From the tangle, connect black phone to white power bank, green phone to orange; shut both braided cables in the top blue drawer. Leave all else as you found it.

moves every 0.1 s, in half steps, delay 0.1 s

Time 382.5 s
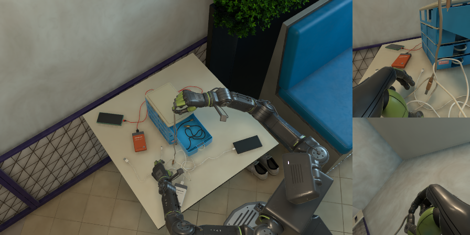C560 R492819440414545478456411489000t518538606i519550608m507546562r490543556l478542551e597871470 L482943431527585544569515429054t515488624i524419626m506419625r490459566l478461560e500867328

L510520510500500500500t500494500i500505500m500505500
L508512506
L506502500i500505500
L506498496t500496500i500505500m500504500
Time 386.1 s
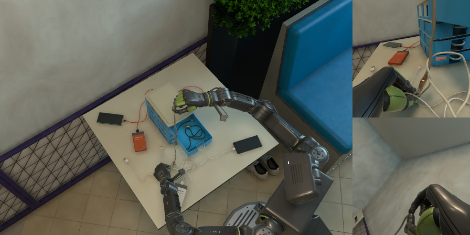C560 R492819440414545478456411489000t518538606i519550608m507545562r490543556l478542551e597870470 L484947432528585544569515429000t516457625i524452625m506453626r490459559l479461553e500873328

R510464500e502472498 Lr500499498l500499499
R510464502t501509495 Ll500499499
R510464504 Lr500499499
R508464502 Lr500499499l500499499
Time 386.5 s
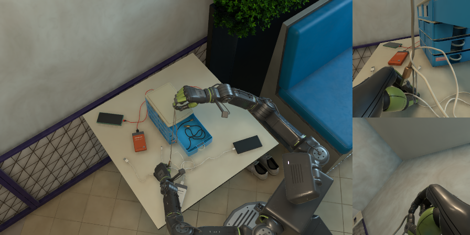C560 R493811440414545478456411489000t518538607i519550608m507545563r490543556l478542551e597865470 L484946432528585545568515429000t516457625i524452625m506453626r490458557l478460551e500873328

R508464502t501510495i502490493
R510462502t502512493i503488491 Ll500499500
R510464500t501511494i502489492
R508464500t501509495i502491493
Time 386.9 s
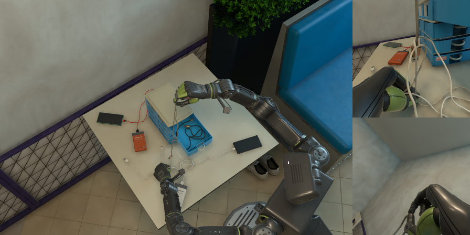C560 R494804441414545478456411489000t518538607i519550608m507545563r490543556l478542551e596860468 L484947432528585544569515429000t516457625i524452625m506453626r490457556l478458551e500873328

R508466502
R508472502
Rt501510494i502490492
R504494500t501510495i502491493
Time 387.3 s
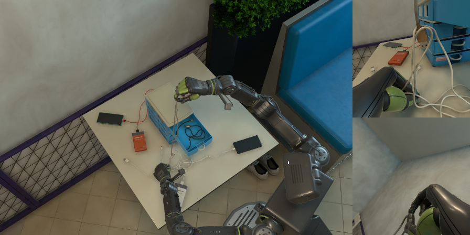C560 R495799441414545478456411489000t518538607i519550608m507545563r490543556l478542551e596855466 L484946432528585545569515429000t516457625i524452625m506453626r490457556l478458551e500873328

hold
hold
hold
hold
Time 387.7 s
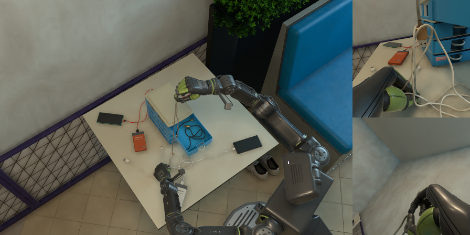C560 R495798441414545478456411489000t518538607i520550608m507545563r490543556l478542551e596855466 L484947432528585544569515429000t516457625i524452625m506453626r490457556l478458551e500873328

hold
hold
hold
Lt500489496i498503498m500503497r500500501l500500501
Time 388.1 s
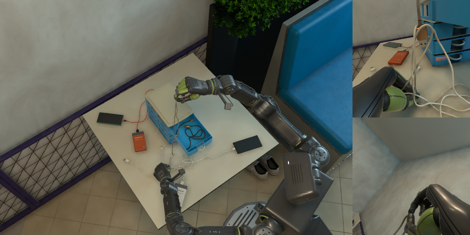C560 R495798441414545478456411489000t518538607i520550608m507545563r490543556l478542551e596855466 L484947432528585544568515429000t516457625i524452625m506453626r490457556l478458551e500873328

L504496500t500502499i500493501m501492499r500501504l501501504
L504494500t499516500i501483501m501484501r500502508l501502506
Lt499520500i501481501m500481500r500502505l501502507
L502494500t499518500i500484500m500484500
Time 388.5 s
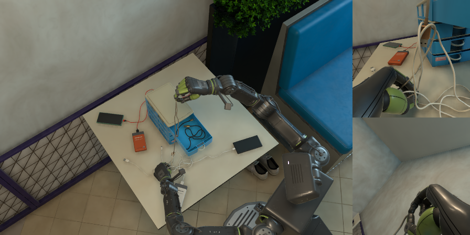C560 R495798441414545478456411489000t518538607i520550608m507545563r490543556l478542551e596855466 L484946432528585544569515429000t516459625i524445626m507446625r490458560l479459554e500873328

L504494500i499492499r500500502l500501503
L504494500
L504494498r500500502
L504490500502498500500r500500502
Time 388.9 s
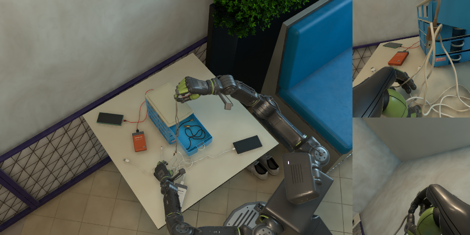C560 R495798441414545478456411489000t518538607i520550608m507545563r490543556l478542551e596855466 L484946432528585544569515429032t515476625i524430625m507430625r490459564l479461560e500872328

L506484500502496500500
L512478502504492498500
L514468502506488496500
L514464502506486494500
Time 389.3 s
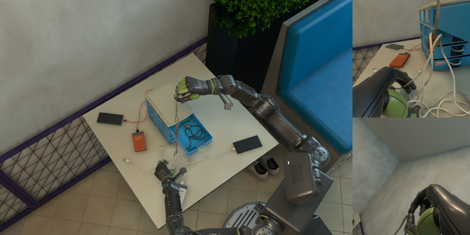C560 R495798441414545478456411489000t518538607i520550608m507545563r490543556l478542551e596855466 L485942432527584548572516432032t515477625i524430625m507430625r490459566l479461560e500874324

L516460504506484494500
L518458504508484496500
L514460504508486496500
L510474502504490498500
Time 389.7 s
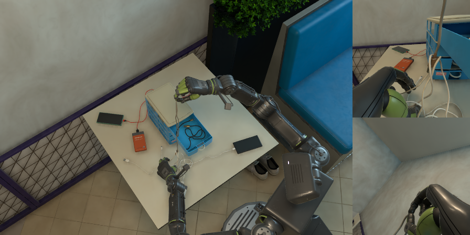C560 R495798441414545478456411489000t518538607i520550608m507545563r490543556l478542551e596855466 L488935433524581554579516440032t515477625i524430625m507430625r490459566l479461560e500879319

hold
L504498500500500500500
hold
hold
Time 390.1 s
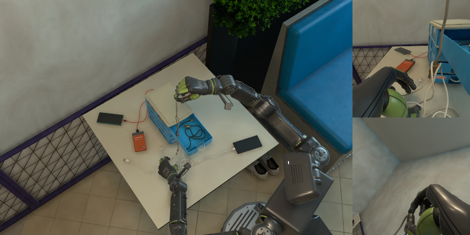C560 R495798441414545478456411489000t518538607i520550608m507545563r490543556l478542551e596855466 L488932433523579556581516444032t515477625i524430625m507430625r490459566l479461560e500880318

hold
hold
hold
hold
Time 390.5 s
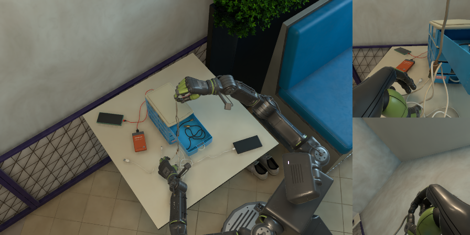C560 R495798441414545478456411489000t518538607i520550608m507545563r490543556l478542551e596855466 L489932433523579556581516444032t515477625i524430625m507430625r490459566l479461560e500880318

L504500502
L508500502
L510502502
L508500502t500494500i500504500m500505500
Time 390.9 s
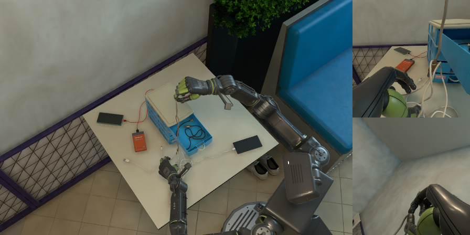C560 R495798441414545478456411489000t518538607i520550608m507545563r490543556l478542551e596855466 L489932433523579556581516444032t515477625i524430625m507430625r490459566l479461560e500880318

L508500502
L506500500t500494500i500504500m500505500
L506500498t500495500i500504500m500505500
Li500504500
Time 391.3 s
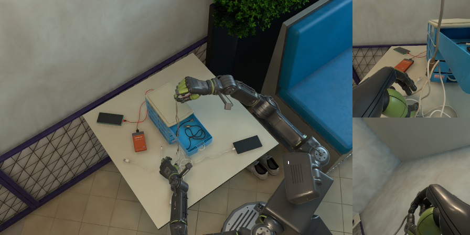C560 R495798441414545478456411489000t518538607i520550608m507545563r490543556l478542551e596855466 L490933434523579556581516444022t515471625i524434625m507435625r490459566l479461560e500881318

L506498498i500504500
L506498498t501495499i500501500m500502499
L506498498t500499500i500502500m500501500
L504498498i500501500
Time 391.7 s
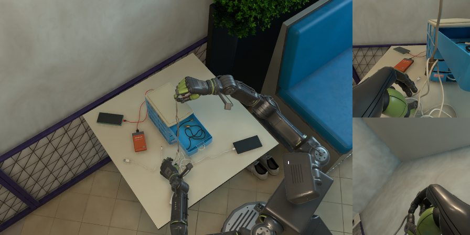C560 R495798441414545478456411489000t518538607i520550608m507545563r490543556l478542551e596855466 L491933433523579556581516444014t515467624i524438625m507439625r490459566l479461560e500881318

hold
L504498500
hold
hold
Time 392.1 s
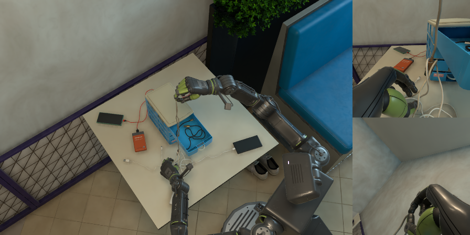C560 R495798441414545478456411489000t518538607i520550608m507545563r490543556l478542551e596855466 L491933433523579556581516444014t515467625i524439625m507439625r490459566l479461560e500881317

hold
L504500500
L506502500t500494500i500504500m500505500
hold
Lt500494500i500505500m500505500
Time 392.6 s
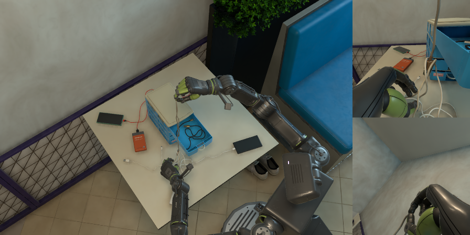C560 R495798441414545478456411489000t518538607i520550608m507545563r490543556l478542551e596855466 L491933433523579556581516444012t515467625i524439625m507440625r490459566l479461560e500882317

L504496502t500494500i500505500m500506500
Lt500495500i500505500m500506500
Lt500493500i500505500m500506500
Lt500493499i500506499m500507499
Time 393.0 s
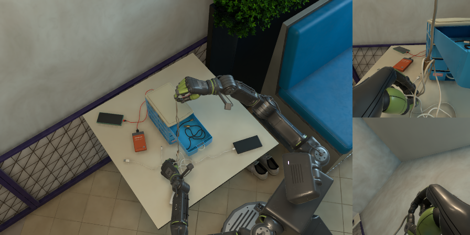C560 R495798441414545478456411489000t518538607i520550608m507545563r490543556l478542551e596855466 L492933433523579556581516444000t515461625i524444626m507447626r490459566l479461560e500882318

Li499507499
Lt499497498
Lt500486496i498506498m499505497l500500499
Lt501480494i498508497m498507496r500500497l501500498
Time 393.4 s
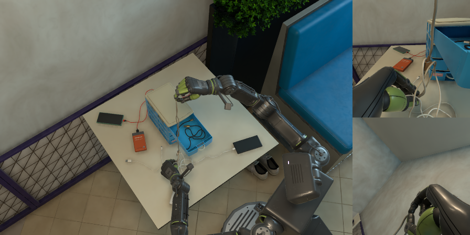C560 R495798441414545478456411489000t518538607i520550608m507545563r490543556l478542551e596855466 L492933433523579556581516444000t516461626i525447627m507451626r490459566l479461560e500882318

Lt501476492i497509496m498508495l501500497
hold
Lr500500497l501500497
hold
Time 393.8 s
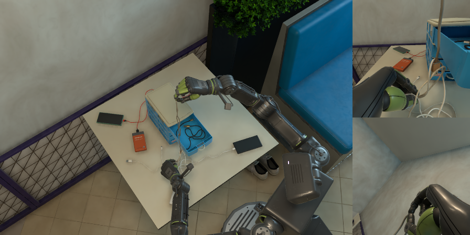C560 R495798441414545478456411489000t518538607i520550608m507545563r490543556l478542551e596855466 L492933433523579556581516444000t514458626i524446626m505452625r490460563l479461557e500882318

Lt502480493r500500497l501499498
Lr500500497l500500498
Ll500500498
Lr499499497l500500498
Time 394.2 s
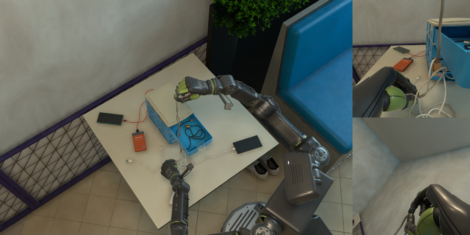C560 R495798441414545478456411489000t518538607i520550608m507545563r490543556l478542551e596855466 L492933433523579556581516444000t514457626i524446626m505452625r491460560l480461554e500882318

hold
R504494500 L502500500l500499499
R504486500 L498506498r500499499l500499499
R506478500 L494512498r500499499
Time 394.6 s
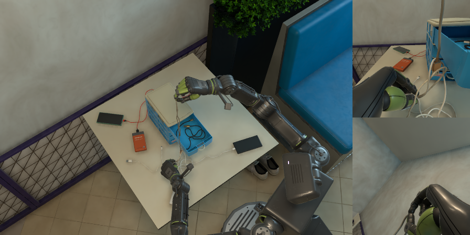C560 R495798441414545478456411489000t518538607i520550608m507545563r490543556l478542551e596854466 L492933433523579556581516444000t514457626i524446626m505452625r490459557l479460552e500882318

R506476498 L490516498r500499499l500499499
R504474500 L492516498r500499499
R504472500 L492516496r500499499l500499499
R504474500t501511494i502489492 L492516496e500502502
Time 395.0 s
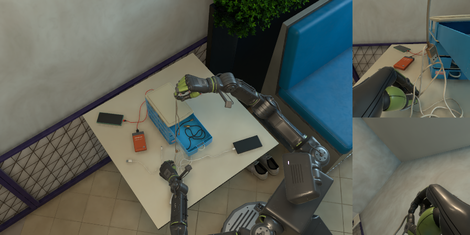C560 R495794441414545478456411489000t518538607i520550608m507545563r490543556l478542551e595851464 L489937433523579556581516444000t514457626i524446626m505452625r490458556l478459551e500884318

R504476500t501509495i502491493 L492514498
R504476500 L492514500
R506474500500500500500 L490516498
R504474500 L492516498
